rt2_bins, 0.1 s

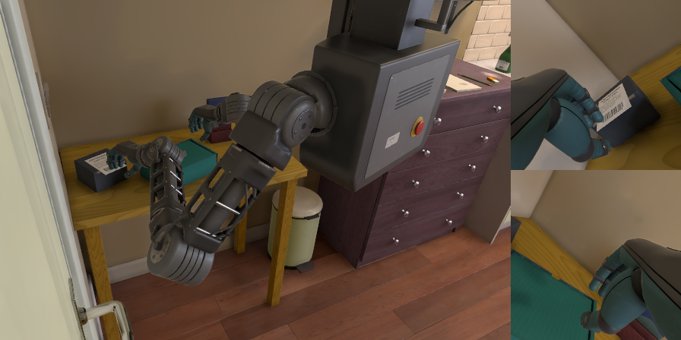R 548 59 152, 37 1 -93, 93 4 37, 30, tips 15 24 124, 21 69 125, 4 69 125, -13 69 122. L 567 320 105, 44 20 -87, -88 -11 -47, 25, tips 15 -27 125, 21 -66 125, 4 -67 125, -13 -67 122. Base. Camera -390 755 752, 58 -61 -53, -69 -72 7

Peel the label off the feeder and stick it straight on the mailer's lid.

0 128 128 128 128 128 128 175 128 128 128 128 128 128 128 128 128 128 128 128 128 128 128 128 128 128 188 128 128 128 128 128 128 128 128 128 128 128 128 128 128 128
